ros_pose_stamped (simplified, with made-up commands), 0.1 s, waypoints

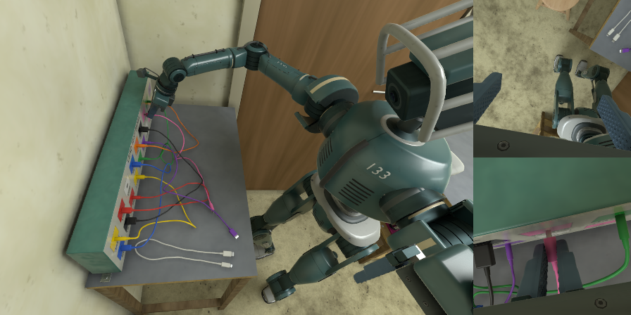R 545 -501 133, 44 -12 -89, -25 -97 0, 12. L 337 280 445, 0 0 -100, 0 -100 0, 110. Base. Camera 560 215 740, -33 -56 -76, -93 34 15
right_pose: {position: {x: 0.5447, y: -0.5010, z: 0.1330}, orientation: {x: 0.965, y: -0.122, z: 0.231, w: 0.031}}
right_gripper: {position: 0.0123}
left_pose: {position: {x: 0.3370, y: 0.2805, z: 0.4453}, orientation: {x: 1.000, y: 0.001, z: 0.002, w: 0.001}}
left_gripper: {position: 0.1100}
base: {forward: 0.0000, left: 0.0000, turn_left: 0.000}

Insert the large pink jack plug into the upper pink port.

right_pose: {position: {x: 0.5629, y: -0.5054, z: 0.1329}, orientation: {x: 0.961, y: -0.127, z: 0.242, w: 0.033}}
right_gripper: {position: 0.0000}
left_pose: {position: {x: 0.3395, y: 0.2790, z: 0.4449}, orientation: {x: 1.000, y: 0.001, z: 0.000, w: 0.000}}
base: {forward: -0.0002, left: 0.0001, turn_left: 0.000}
